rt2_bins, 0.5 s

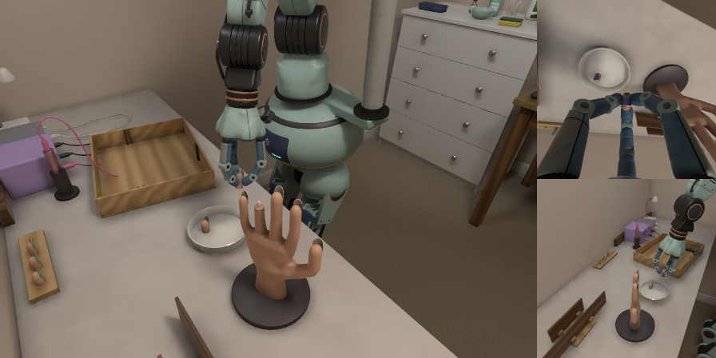R 330 225 162, 20 14 -97, 19 97 18, 9, tips 0 -14 147, 12 7 146, -9 6 145. Base. Camera 610 724 579, -47 -66 -59, -81 58 -1

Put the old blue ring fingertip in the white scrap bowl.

0 153 99 92 120 136 115 238 128 128 128 128 128 128 128 128 128 128 128 128
